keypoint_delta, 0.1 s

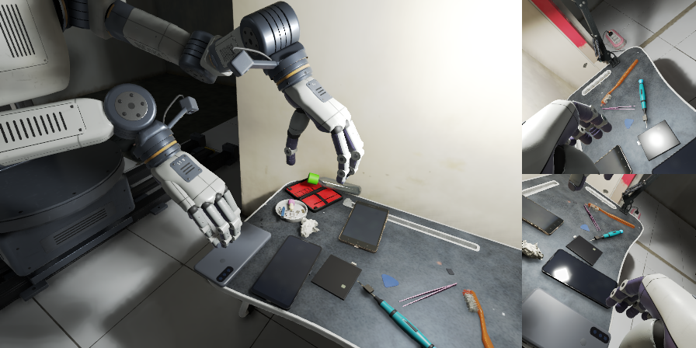R -86 353 405, 8 99 8, 84 -2 -54, 78, tips 15 0 124, 21 93 126, 4 94 126, -12 94 121, -28 94 108. L 91 257 434, 0 100 0, -82 0 57, 78, tips 15 0 125, 21 -93 126, 4 -93 125, -13 -93 122, -27 -95 107. Camera 692, 0 53 85, 100 0 0

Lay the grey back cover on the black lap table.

R487485494481500487485504477t500500500i500500500m500500500r500500500l500501500 L500500500496500503504500498t500500500i500500500m500500500r500500500l500501500
